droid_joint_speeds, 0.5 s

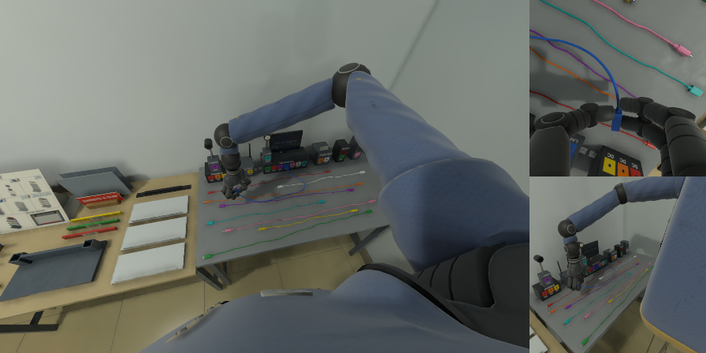R joints 88 19 -112 106 -69 -10 61, 664 7 869, 4 0 -100, -42 91 -2, 4, tips 0 -15 158, 15 10 159, -15 13 160. Torso joints 811. Base. Head -12 50. Camera 133 -20 1622, 62 -13 -77, -21 -98 0

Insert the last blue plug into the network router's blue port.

[-0.05, -0.13, 0.01, 0.07, -0.07, -0.06, 1.55, 1.00, 0.000, 0.000, 0.000, 0.000, 0.000, 0.000, 0.000, 0.000, 0.000, -0.001, 0.000, 0.000, 0.000, 0.00, 0.00]
